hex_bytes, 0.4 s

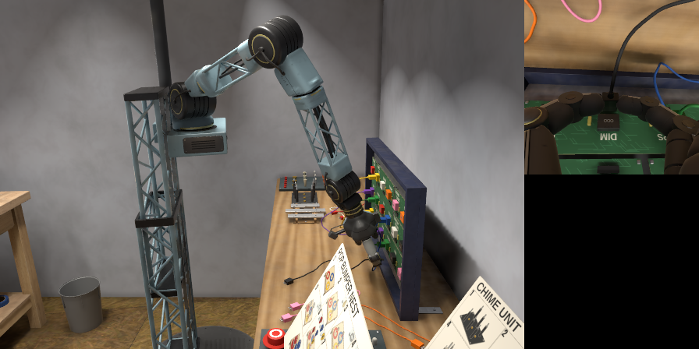R 333 651 1216, 39 92 2, 5 -4 100, 14, tips 0 -21 158, 30 122 159, 0 16 160, -30 123 159. Base. Camera 753, -1 28 96, 100 5 0

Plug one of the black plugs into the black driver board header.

71F8068237CF7F07F3FFD800800800800800800800800800800800800800800800
